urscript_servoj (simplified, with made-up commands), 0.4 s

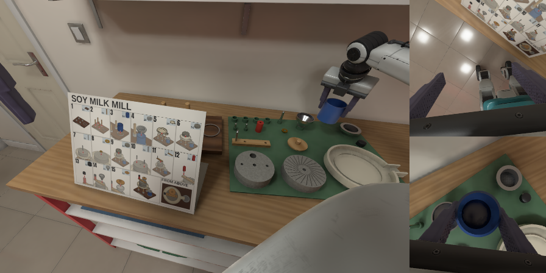R joints 102 94 -96 82 65 -86 66, 355 -743 142, 8 -42 -91, -98 -18 0, 71. L joints 146 27 -116 86 -43 98 -129, 415 145 373, 0 0 -100, 0 -100 0, 128. Torso joints 401. Base. Head -30 43. Camera 142 -42 495, 63 -37 -68, -50 -87 0
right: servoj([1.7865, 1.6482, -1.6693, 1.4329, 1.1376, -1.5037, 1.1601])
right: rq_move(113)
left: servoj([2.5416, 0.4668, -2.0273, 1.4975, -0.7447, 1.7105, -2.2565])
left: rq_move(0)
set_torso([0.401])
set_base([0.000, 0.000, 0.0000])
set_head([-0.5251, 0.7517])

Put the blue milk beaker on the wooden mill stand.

right: servoj([1.8638, 1.7127, -1.6414, 1.7996, 1.1708, -1.6359, 1.1827])
right: rq_move(133)
left: servoj([2.5430, 0.4667, -2.0266, 1.4957, -0.7442, 1.7121, -2.2571])
set_torso([0.400])
